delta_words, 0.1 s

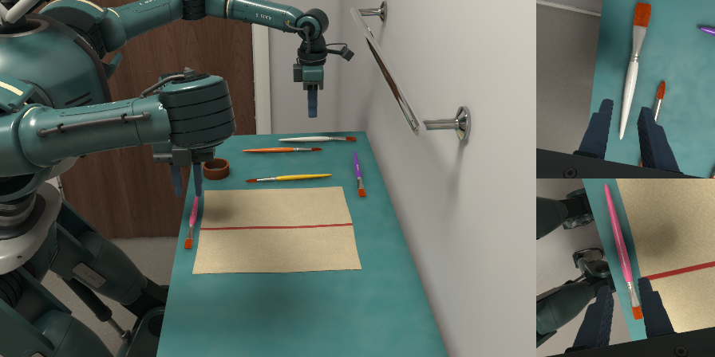R -171 598 968, -1 100 2, 100 1 0, 27. L 91 592 1314, 1 100 0, -3 0 -100, 27. Base. Camera 679, -1 51 86, 100 3 0

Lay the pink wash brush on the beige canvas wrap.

R left 2 down 23 away 8 L right 0 tipaway 0
